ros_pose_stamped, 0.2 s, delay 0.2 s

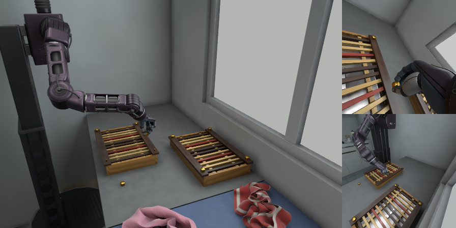R 344 -425 118, 0 1 -100, 88 47 0, 11, tips 12 30 105, 18 55 105, 3 53 104, -8 34 56, -18 33 50. Base. Camera -52 -1330 614, 47 80 -38, 86 -51 -1
pose: {position: {x: 0.3442, y: -0.4250, z: 0.1185}, orientation: {x: -0.516, y: -0.857, z: -0.004, w: 0.002}}
gripper: {position: 0.0109}
thumb: {thumb_x: 0.0117, thumb_y: 0.0304, thumb_z: 0.1051}
index: {index_x: 0.0184, index_y: 0.0547, index_z: 0.1054}
middle: {middle_x: 0.0027, middle_y: 0.0531, middle_z: 0.1041}
ring: {ring_x: -0.0083, ring_y: 0.0342, ring_z: 0.0556}
little: {little_x: -0.0183, little_y: 0.0331, little_z: 0.0497}
base: {forward: 0.0000, left: 0.0000, turn_left: 0.000}

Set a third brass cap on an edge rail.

pose: {position: {x: 0.3445, y: -0.4969, z: 0.1024}, orientation: {x: -0.551, y: -0.835, z: 0.003, w: 0.000}}
gripper: {position: 0.0000}
thumb: {thumb_x: 0.0115, thumb_y: 0.0409, thumb_z: 0.1019}
index: {index_x: 0.0186, index_y: 0.0510, index_z: 0.1048}
middle: {middle_x: 0.0034, middle_y: 0.0489, middle_z: 0.1026}
ring: {ring_x: -0.0083, ring_y: 0.0342, ring_z: 0.0557}
little: {little_x: -0.0182, little_y: 0.0331, little_z: 0.0498}
